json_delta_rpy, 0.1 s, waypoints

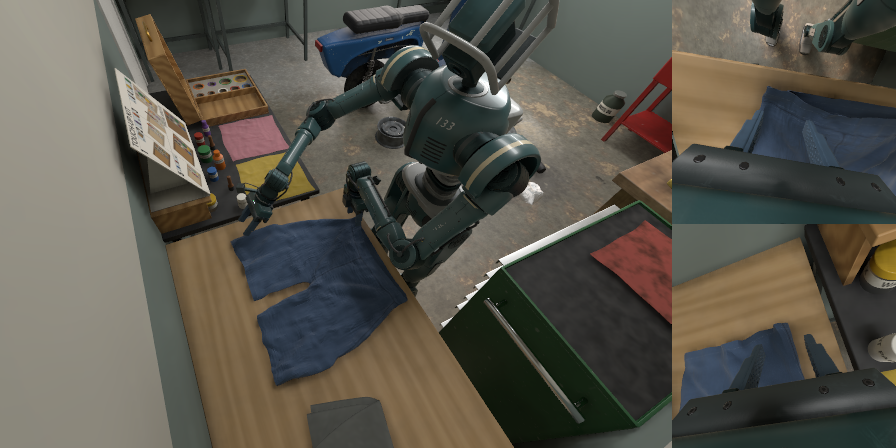R 633 -147 876, 62 5 -78, 1 -100 -6, 56. L 260 -56 867, 0 7 -100, 2 100 7, 56. Base. Camera 673 569 1818, -29 -52 -80, -91 40 7

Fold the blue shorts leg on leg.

{"right": {"position": {"x": 0.8, "y": -0.4, "z": -0.1}, "rotation": {"roll": -0.2, "pitch": -0.5, "yaw": 0.0}, "grip": 0.45}, "left": {"position": {"x": -0.4, "y": -0.9, "z": 0.0}, "rotation": {"roll": -0.2, "pitch": 0.1, "yaw": -0.8}, "grip": 0.43}, "base": {"forward": -0.4, "left": 0.0, "turn_left": 0.0}}
